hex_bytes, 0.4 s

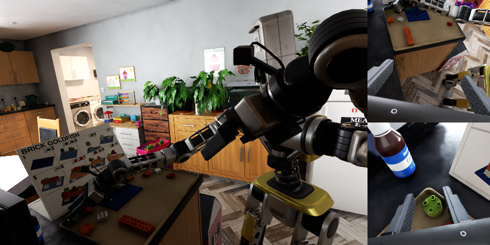R -434 453 599, -76 55 -36, -43 0 90, 45. L 81 131 338, -40 68 62, 83 -3 56, 110. Base. Camera 1413, -2 25 97, 100 7 0

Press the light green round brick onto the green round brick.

79A8028427C3815828966800800800800800800000800800800
